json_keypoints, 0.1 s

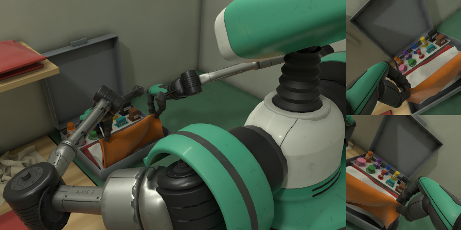R 597 -120 133, 23 7 -97, 97 6 24, 2, tips 15 30 125, 24 46 124, 7 49 127, -10 43 56, -22 41 51. L 588 79 137, 3 -5 -100, -100 0 -3, 0, tips 15 -30 124, 24 -46 124, 6 -45 124, -10 -43 56, -22 -42 51. Base. Camera -194 457 789, 63 -53 -56, -64 -77 0
{"right": {"points": [568.4, -127.8, 249.7, 585.8, -120.6, 130.6, 607.4, -119.2, 136.0], "thumb": [15.4, 30.1, 125.0], "index": [23.9, 46.1, 124.3], "middle": [7.3, 48.7, 126.5], "ring": [-10.0, 42.6, 56.0], "little": [-21.7, 41.5, 51.0]}, "left": {"points": [585.1, 85.1, 257.1, 578.3, 79.3, 137.0, 598.7, 79.3, 137.6], "thumb": [15.3, -30.2, 123.9], "index": [24.1, -46.4, 124.4], "middle": [5.9, -44.9, 124.3], "ring": [-10.1, -42.9, 55.7], "little": [-21.7, -41.7, 50.9]}, "base": [0.0, 0.0, 0.000]}

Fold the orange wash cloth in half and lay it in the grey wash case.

{"right": {"points": [578.7, -128.4, 237.5, 596.2, -120.9, 118.5, 615.6, -119.7, 123.2], "thumb": [18.9, 68.0, 108.6], "index": [17.6, 30.8, 116.0], "middle": [4.0, 31.3, 115.8], "ring": [-10.3, 42.5, 56.0], "little": [-21.3, 41.5, 51.0]}, "left": {"points": [593.2, 85.9, 242.7, 587.3, 80.2, 122.5, 607.3, 80.1, 123.2], "thumb": [19.3, -65.2, 108.9], "index": [17.5, -31.6, 117.6], "middle": [4.0, -31.1, 115.5], "ring": [-10.1, -42.7, 55.8], "little": [-21.3, -41.7, 50.9]}}
